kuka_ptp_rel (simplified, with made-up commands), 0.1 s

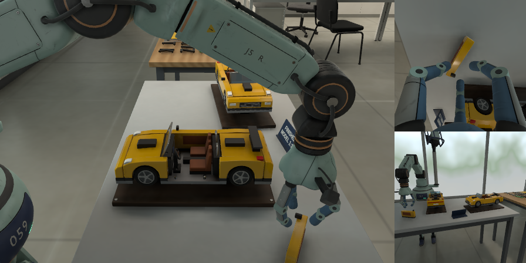R joints 2 54 59 0 62 -157, 647 -25 106, 0 0 -100, -91 42 0, 41, tips 0 -29 146, 25 14 147, -25 14 146. Torso joints 303. Base. Camera 465 -499 550, -2 87 -49, 100 2 0

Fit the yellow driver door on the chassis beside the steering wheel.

PTP_REL {A1 0.02, A2 0.52, A3 -0.09, A4 0.00, A5 -0.44, A6 -0.02}
GRIP(41.6)
